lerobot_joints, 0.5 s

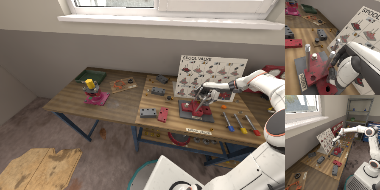R joints 4 21 91 18 86 -104, 596 121 82, -24 12 -96, 43 90 0, 1, tips 25 49 155, 26 81 157, 9 62 106, -14 57 93, -30 56 85. Torso joints 390. Base. Camera 7 203 607, 56 40 -73, 58 -82 0
{"j1.pos": 4.1, "j2.pos": 21.2, "j3.pos": 91.0, "j4.pos": 17.7, "j5.pos": 85.6, "j6.pos": -103.5, "grip.pos": 1, "thumb_x.pos": 24.5, "thumb_y.pos": 49.0, "thumb_z.pos": 154.6, "index_x.pos": 25.8, "index_y.pos": 81.4, "index_z.pos": 157.2, "middle_x.pos": 9.0, "middle_y.pos": 61.5, "middle_z.pos": 105.5, "ring_x.pos": -13.8, "ring_y.pos": 57.1, "ring_z.pos": 93.2, "little_x.pos": -30.3, "little_y.pos": 55.8, "little_z.pos": 84.8, "t1.pos": 390.2, "forward.pos": 0.0, "left.pos": 0.0, "turn_left.pos": 0.0}

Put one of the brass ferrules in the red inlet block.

{"j1.pos": 3.9, "j2.pos": 21.2, "j3.pos": 92.6, "j4.pos": 18.7, "j5.pos": 84.0, "j6.pos": -103.9, "grip.pos": 0, "thumb_x.pos": 24.7, "thumb_y.pos": 57.7, "thumb_z.pos": 154.3, "index_x.pos": 26.9, "index_y.pos": 74.1, "index_z.pos": 156.8, "middle_x.pos": 8.9, "middle_y.pos": 61.7, "middle_z.pos": 105.8, "ring_x.pos": -13.8, "ring_y.pos": 57.2, "ring_z.pos": 93.4, "little_x.pos": -29.6, "little_y.pos": 55.8, "little_z.pos": 84.8, "t1.pos": 390.1, "forward.pos": 0.0, "left.pos": -0.2, "turn_left.pos": 0.0}
